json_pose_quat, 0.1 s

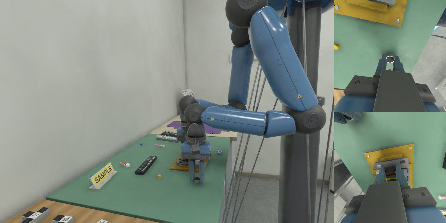R 294 85 842, 0 0 -100, 100 0 0, 31. L 237 222 824, 0 0 -100, -100 0 0, 22. Base. Camera 95 885 1161, 34 -93 -15, -94 -33 -5
{"right": {"position": [0.294, 0.085, 0.842], "rotation": [0.001, -0.708, -0.707, 0.000], "gripper": 0.031}, "left": {"position": [0.237, 0.222, 0.824], "rotation": [0.000, 0.707, -0.707, 0.002], "gripper": 0.022}, "base": [0.000, 0.000, 0.000]}

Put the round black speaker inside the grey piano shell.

{"right": {"position": [0.294, 0.085, 0.841], "rotation": [0.002, -0.708, -0.707, 0.001], "gripper": 0.046}, "left": {"position": [0.237, 0.222, 0.850], "rotation": [0.001, 0.707, -0.707, 0.001], "gripper": 0.014}}
